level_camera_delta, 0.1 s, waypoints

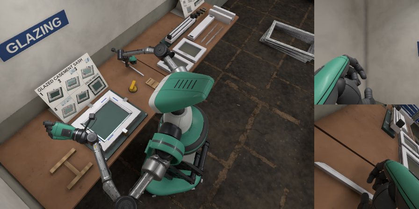R -159 1228 1182, -1 100 1, 63 0 78, 12, tips 17 28 106, 17 66 108, 6 43 74, -10 40 66, -22 39 60. L -457 870 448, -75 40 53, 61 73 32, 11, tips 17 -29 106, 18 -65 107, 6 -44 74, -10 -40 66, -21 -39 60. Base. Camera 1263, 4 84 54, 100 -5 0

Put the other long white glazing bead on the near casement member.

R505508498500500500499t500500500i500500499m500500500r500500500l500500500 L501500500500500500501t500501500i501500500m500500500l499500500 B500500501
